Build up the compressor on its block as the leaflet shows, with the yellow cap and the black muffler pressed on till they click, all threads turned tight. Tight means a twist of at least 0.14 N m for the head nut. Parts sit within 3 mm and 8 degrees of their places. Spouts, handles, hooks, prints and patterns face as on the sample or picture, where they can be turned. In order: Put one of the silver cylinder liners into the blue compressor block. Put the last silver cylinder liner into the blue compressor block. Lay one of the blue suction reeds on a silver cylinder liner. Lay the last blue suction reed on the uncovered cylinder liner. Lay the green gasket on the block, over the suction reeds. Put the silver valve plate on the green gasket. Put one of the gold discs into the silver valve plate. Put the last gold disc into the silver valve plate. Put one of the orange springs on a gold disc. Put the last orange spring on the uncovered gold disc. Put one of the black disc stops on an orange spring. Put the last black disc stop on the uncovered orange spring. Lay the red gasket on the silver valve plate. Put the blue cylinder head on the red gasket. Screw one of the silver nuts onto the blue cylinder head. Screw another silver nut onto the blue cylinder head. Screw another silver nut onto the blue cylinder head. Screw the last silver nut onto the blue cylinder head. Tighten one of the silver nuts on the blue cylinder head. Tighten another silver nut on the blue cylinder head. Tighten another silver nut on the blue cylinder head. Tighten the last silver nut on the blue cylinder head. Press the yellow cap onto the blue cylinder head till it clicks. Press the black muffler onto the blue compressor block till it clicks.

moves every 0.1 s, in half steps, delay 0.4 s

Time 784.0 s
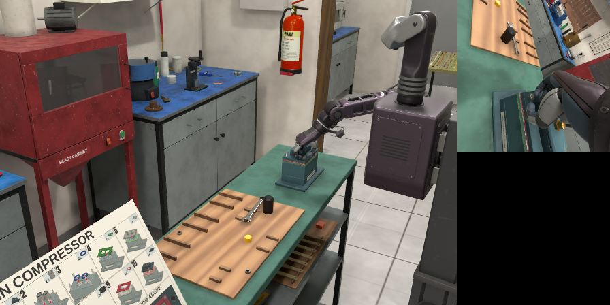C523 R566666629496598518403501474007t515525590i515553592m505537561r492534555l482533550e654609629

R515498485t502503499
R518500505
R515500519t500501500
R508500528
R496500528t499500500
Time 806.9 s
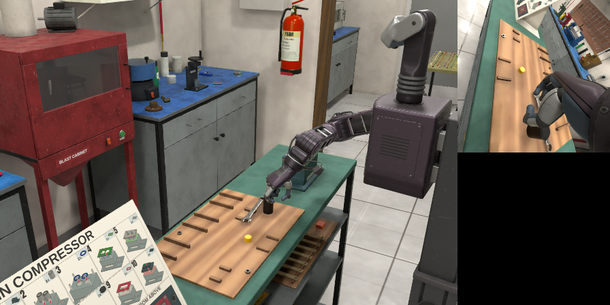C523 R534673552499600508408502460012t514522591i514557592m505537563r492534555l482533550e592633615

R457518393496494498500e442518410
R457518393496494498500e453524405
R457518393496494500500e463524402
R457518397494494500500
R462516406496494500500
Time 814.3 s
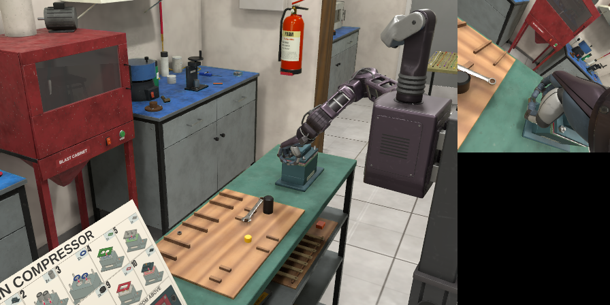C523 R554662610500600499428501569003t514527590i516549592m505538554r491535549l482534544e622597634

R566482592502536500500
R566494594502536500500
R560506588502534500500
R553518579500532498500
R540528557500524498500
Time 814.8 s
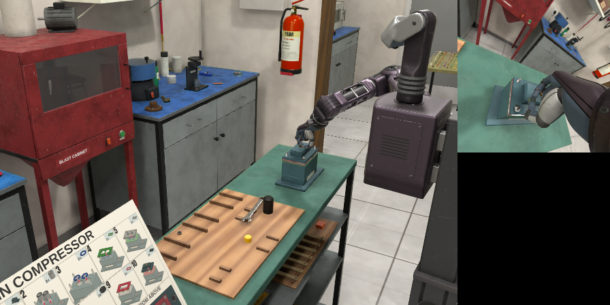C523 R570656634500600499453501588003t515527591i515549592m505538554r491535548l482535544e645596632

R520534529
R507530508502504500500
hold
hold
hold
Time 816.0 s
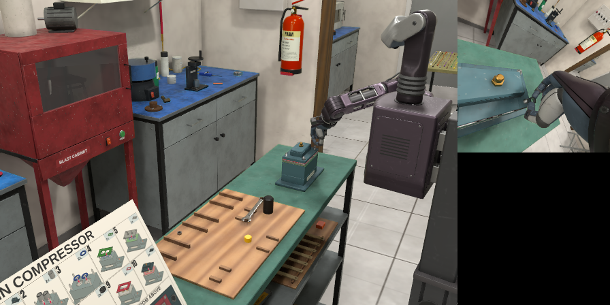C523 R582663651500600499474501597003t515527591i515549592m505538554r491535548l482535543e654599630

hold
hold
R500498498
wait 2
R500502498
R498506498
R496510500e494498504
R496510500e496498502
R498510498e496498502
R500512498
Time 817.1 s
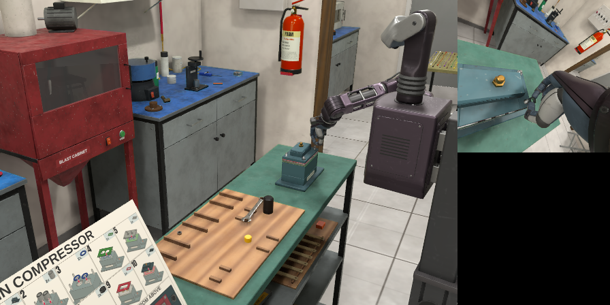C523 R582663651500600499474501597003t515527591i515549592m505538554r491535548l482535543e654600630

R500512498
hold
hold
R500498496
hold
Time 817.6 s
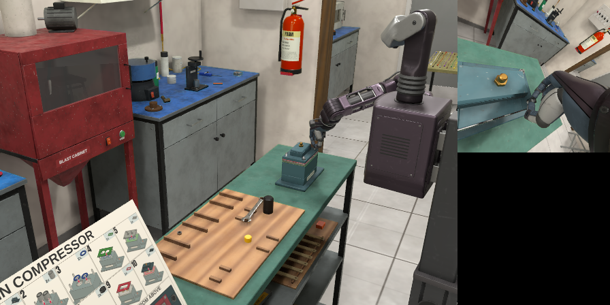C523 R582666651500600499474501597003t515527591i515549592m505538554r491535548l482535543e652599631

Rt501503499i501496497
R496498494t500501500i500498499
R489496493t500499500i500501500
R493496488t500497500i500503500
R503498484
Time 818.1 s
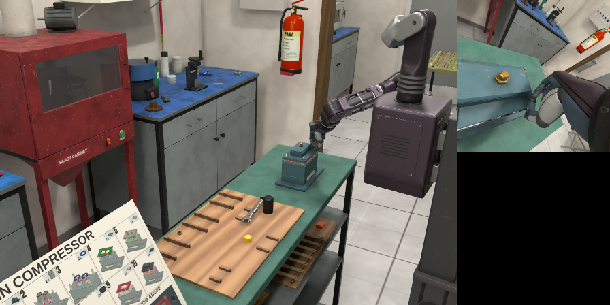C523 R582667651500600499474501597003t515527591i515549592m505538554r491535548l482535543e652599631

R517500487t500499500i500503500
R526502496
R524502506
R513500513i500496498
R495498518m500500501r500500501l500500501
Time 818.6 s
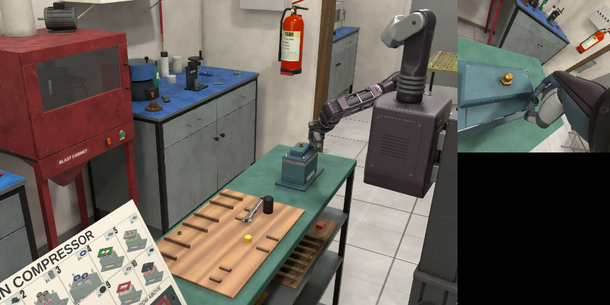C523 R581666650500600499474501597008t515525591i515554593m505538554r491535548l482535543e652599631

R479500517m500499504r500499504l500500502
R470502508m500499506r500499503l500499503
R470500498m500499506l500500503
R475500490t502503499r500500502l500500501
R485500483l500500501
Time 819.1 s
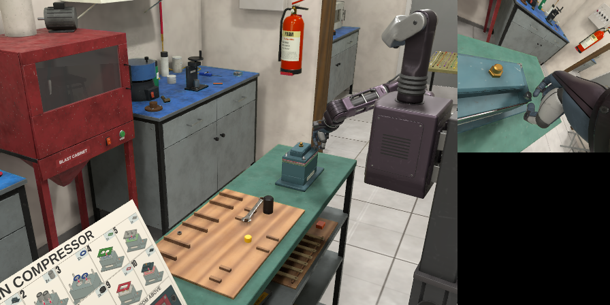C523 R584666653500600499474501597007t515525591i515553591m505538554r491535548l482535544e654600630

R501500480t502504498
R517498481t501501500r500500502l500500501
R527498488m500500501l500500501
R530498498t499499500r500500502
R528500506
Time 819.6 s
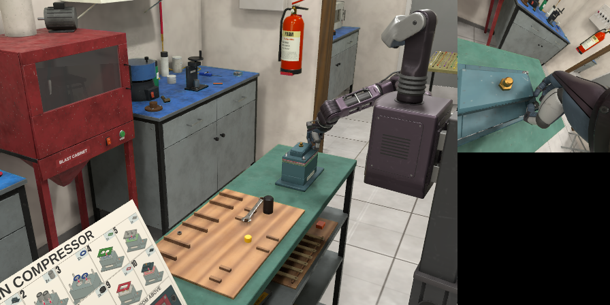C523 R579667651500600499474501597006t515526590i515553591m505536561r492534552l481534547e649600631

R517500513i500496499l501500501
R495498516i501496499l501499502
R479500515i500499500l501500501
R470500508l500499501
R470500498m500500501
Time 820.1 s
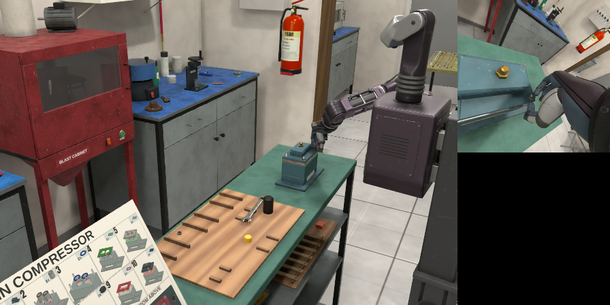C523 R584667651500600499474501597007t515526590i515554592m505536562r492534555l481534548e655600630

R473498490t503502500
R481500483t504503499
R499500480t503503499
R517500481t501501499e518496497
R529498488e528496494
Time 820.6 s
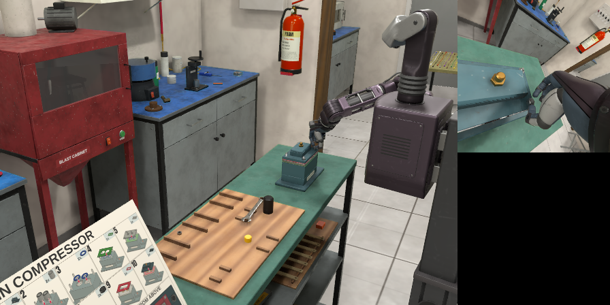C523 R580667652500600499474501597008t512524591i515553591m505536562r492534555l482533550e650600631

R530500498t499499500e531500490
R529502508e528502492
R517498513
R497496516i501496499
R479500515i500499500
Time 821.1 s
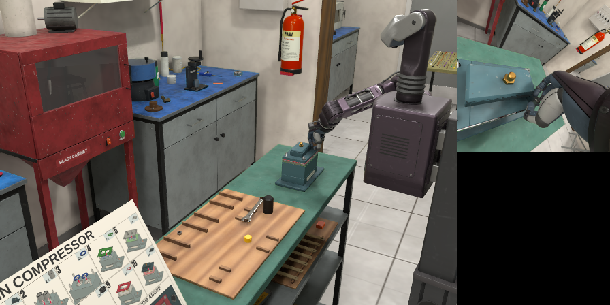C523 R581667650500600499474501597007t515526590i515557593m505536562r492534555l482533550e653600630

R470500508r500499501
R470500498i500501500
R473498488t502502500
R481500483t503503499
R499500480t503503499
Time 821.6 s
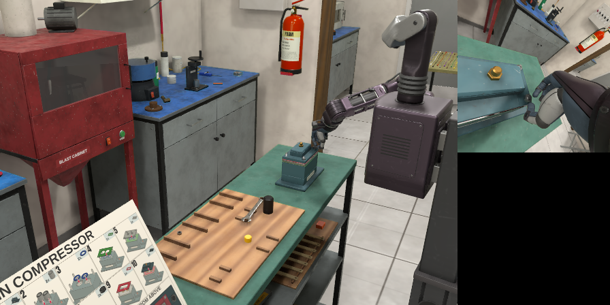C523 R583667653500600499474501597007t513524591i515552592m505536562r492534555l482533550e652599631

R517500481t501501499
R529498488
R532500498t499500500
R529502508
R515500513i500495499
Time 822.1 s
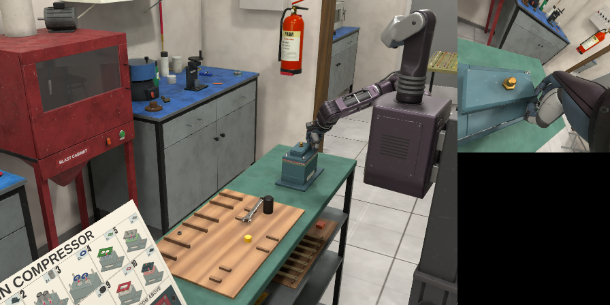C523 R579667650500600499474501597006t515526591i515553592m505536562r492533556l482533550e649599632

R495498516i500496499
R479498515i500499500
R470500508
R470500498i500501500
R475498488
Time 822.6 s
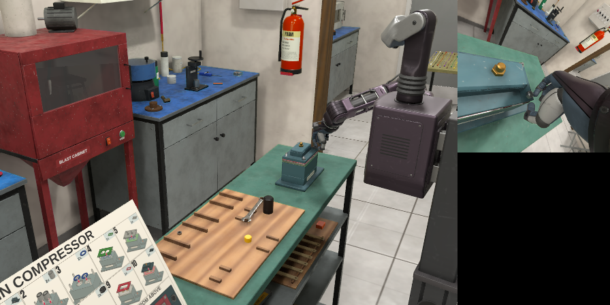C523 R585667652500600499474501597006t515526590i515553592m505536562r492533556l482533550e655600630

R483498483t504503499
R499500482
R517500481
R527500488t499500500
R530498498
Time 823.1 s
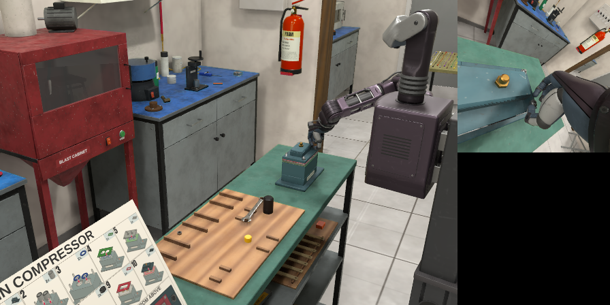C523 R579667652500600499474501597007t514524591i515553592m505536562r492533556l482533550e649600631

R526500506
R515500513i500495499
R495500516i500496499
R479500515i500499500e480492507
R470500508e473492512
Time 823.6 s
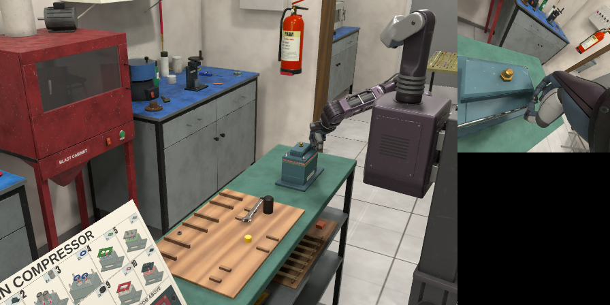C523 R583667650500600499474501597007t514526591i515556593m505536562r492533556l482533550e655600630

R470498498t501500500e470494508
R475498488e478500505
R483498483t504503499e488500503
R501500480t503503499e504500500
R517500481t501501499
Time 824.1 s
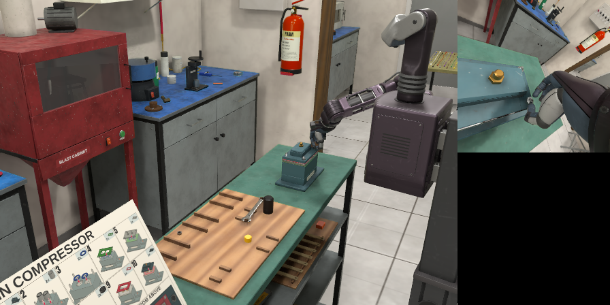C523 R581667653500600499474501597008t511524591i515553592m505536562r492533556l482533550e651599631

R527498488
R530500498t499500500
R529500508
R517500515i500496498
R497498516i500496498
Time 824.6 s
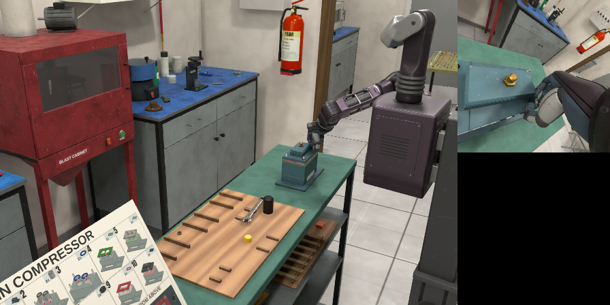C523 R580667649500600499474501596006t516526590i515554592m505536562r492533556l482533550e651599631

R479500515i500499499
R470500506
R470500498i500501501
R475498488
R481498483t504503499
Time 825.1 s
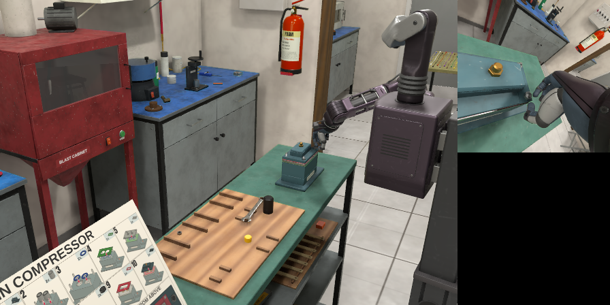C523 R584667653500600499474501597006t515526590i515552591m505536562r492533556l482533550e653600630

R499500480t503503498
R517500481t501501499
R529500488
R530500498
R526502506t499500501
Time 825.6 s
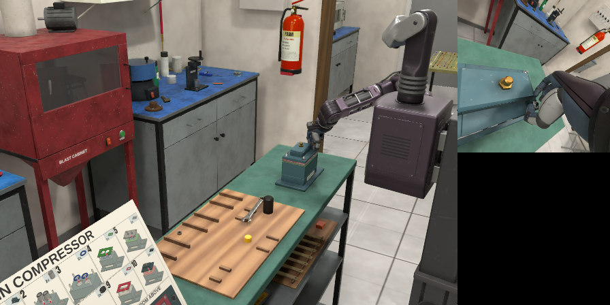C523 R579667651500600499474501597006t515526591i515553592m505536562r492533556l482533550e649600632

R517500513i500495498
R505498512i500496498
R498498506i500499499
hold
hold
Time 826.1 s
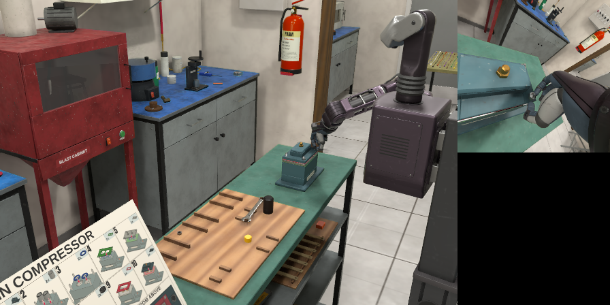C523 R584667651500600499474501597007t515526590i515555592m505536562r492533556l482533550e655600630

hold
R490498505
R479500509
R470500504
R470500494t501500499
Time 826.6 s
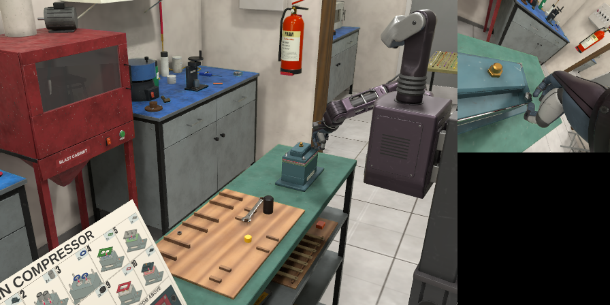C523 R585667652500600499474501597006t515526591i515553591m505536562r492533556l482533550e655600630

R475498486t503502499e478494507
R483498481t504503498e486496505
R503500480t503503498e506498500
R521500481t501501500e522502495
R529498490t499500500
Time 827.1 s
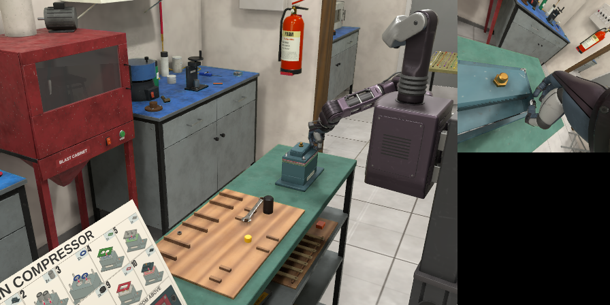C523 R580667652500600499474501597008t513524591i515553591m505536562r492533556l482533550e650600631

R530500500i500499500
R527500510t499500500
R513500515i500495499
R493498517
R477500514i500499500
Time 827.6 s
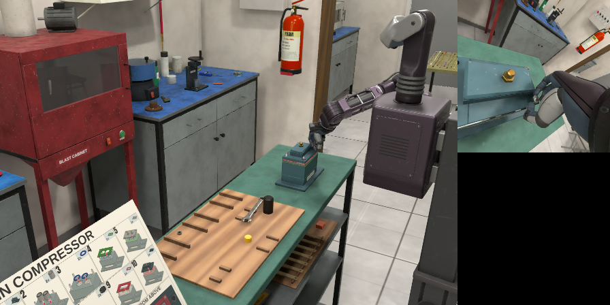C523 R582667650500600499474501597008t515526590i514557592m505536562r492533556l482533550e653600630

R470500506
R470500496i500501500
R475498486
R485498481t504503499
R503500480
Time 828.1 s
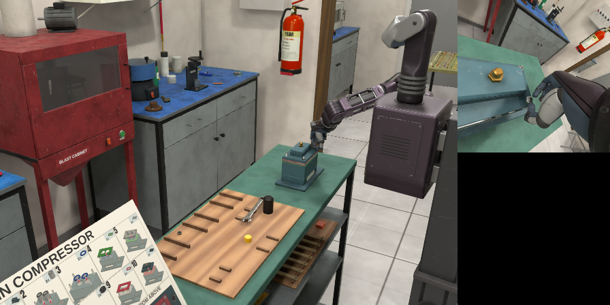C523 R582667653500600499474501597008t512524591i515552592m505536562r492533556l482533550e652600631

R519500483t501501500
R529498490
R530500500t499499500
R525500510i500496499
R513500515i500495498
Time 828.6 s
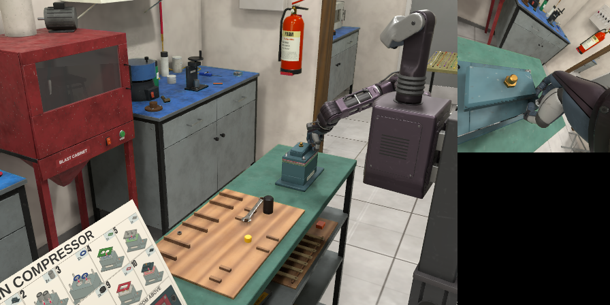C523 R580667649500600499474501597006t515526590i515554592m505536562r492533556l482533550e651600631

R493498517
R477500514i500499500
R470500506
R470498496t501501500i500501500
R475498488t504503499e478494507
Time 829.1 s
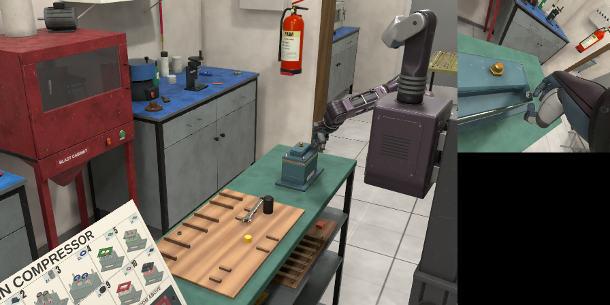C523 R584667652500600499474501597006t514525590i515553591m505536562r492533556l482533550e654600630

R485500483e490494505
R505500480t502503499e506498500
R519500481t500501500
R529498490
R530500500t499499500i500499500
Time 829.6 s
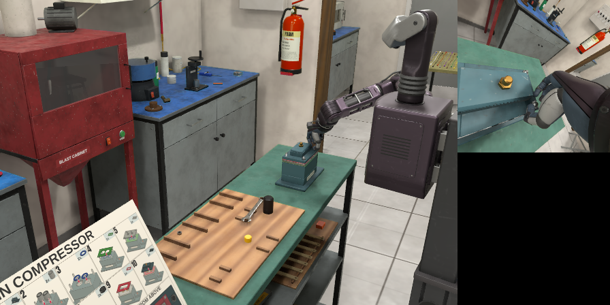C523 R579667651500600499474501597007t515525591i515553591m505536562r492533556l482533550e649599632

R527500510i500496499
R513498515i500495499
R493498517
R477500514i500499500
R468500506
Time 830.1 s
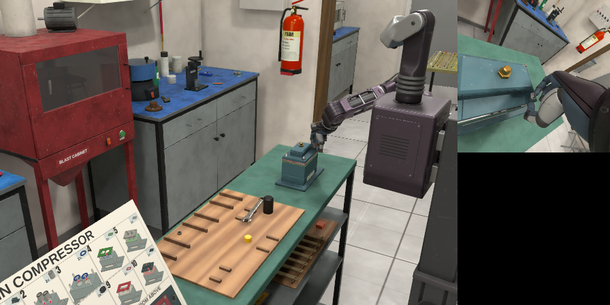C523 R584668651500600499474501597007t515526590i515555592m505536562r492533556l482533550e654600630

R470498496i500501500
R475498488t504503499
R485500483
R505502480t502503499
R521500481t500501500
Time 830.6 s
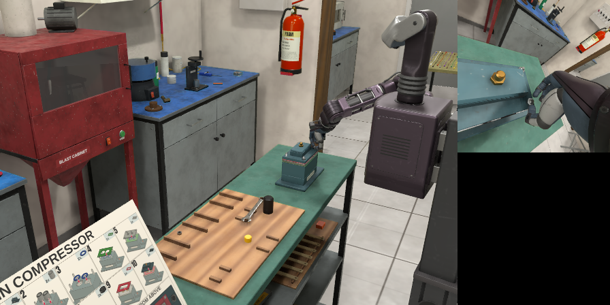C523 R581667653500600499474501597008t512523591i515553592m505536562r492533556l482533550e650600631

R529498490
R530500500
R525500508t500499500i500496499
R511500515i500495499
R493498517
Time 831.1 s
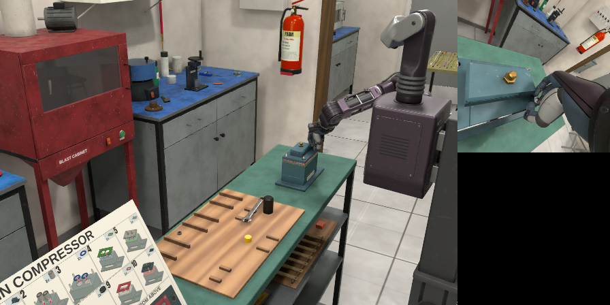C523 R581667649500600499474501597007t515526590i515557592m505536562r492533556l482533550e652600631

R477498514i500499500
R470500506
R470500496i500501500
R475500488t503503499e478494507
R485500483e488494505
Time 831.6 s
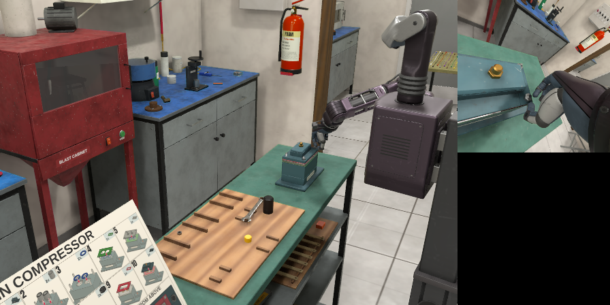C523 R583667653500600499474501597007t514525590i515552592m505536562r492533556l482533550e653600630

R505500480e506498500
R521498481e522502495
R529498490
R530500502
R525500508t499500500i500496498
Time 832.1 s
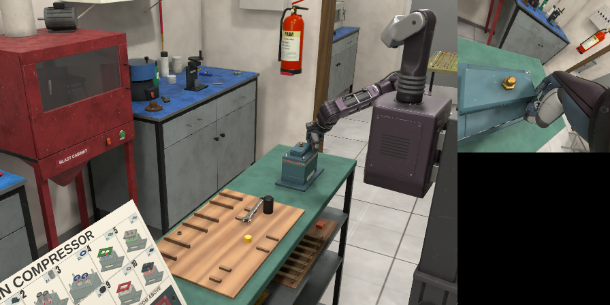C523 R579668650500600499474501597006t515526590i515553592m505536562r492533556l482533550e649599632

R511498515i500495498
R493498517i500497499
R479500515i500499500
R470500506
R470498496t501500500i500501501
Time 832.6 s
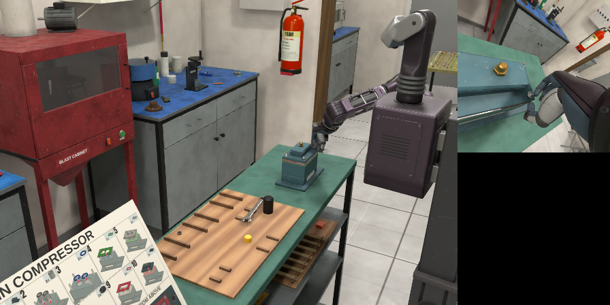C523 R585667651500600499474501597006t515526590i515553591m505536562r492533556l482533550e655600630

R473500486
R483500481t505503499
R503502480t504503499
R519498481t501501500
R529498490
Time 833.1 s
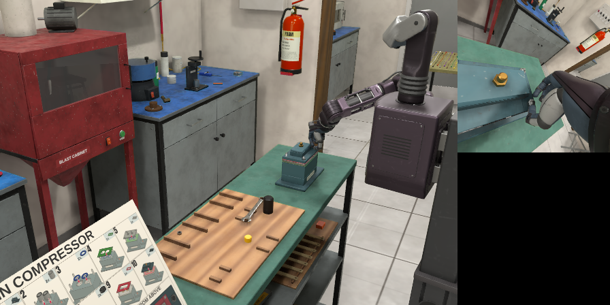C523 R580667652500600499474501597008t513524591i515553592m505536562r492533556l482533550e649599631

R530498500t499499500i500499499
R527500510i500496498
R513500515i500495498
R493498517
R477500514i500499500
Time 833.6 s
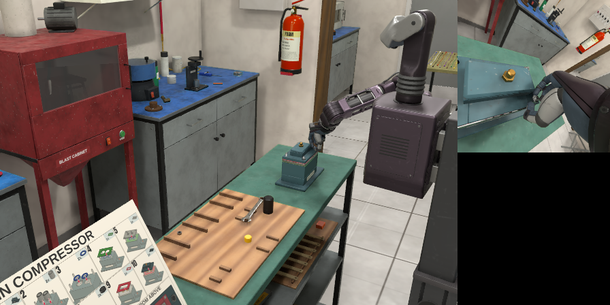C523 R583667650500600499474501597008t515526591i515557593m505536562r492533556l482533550e653600630

R470500506
R472500496t501500500i500502500
R487500491
R503500490
R511500491
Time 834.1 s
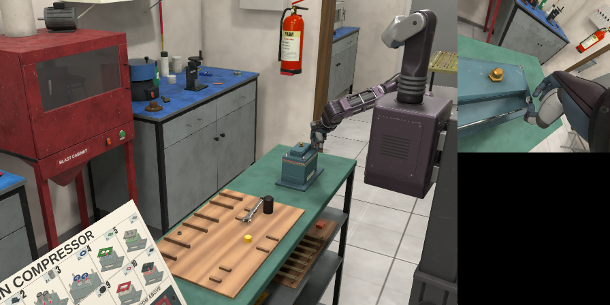C523 R582667653500600499474501597008t512523591i515553591m505536562r492533556l482533550e652600631

hold
hold
hold
hold
hold
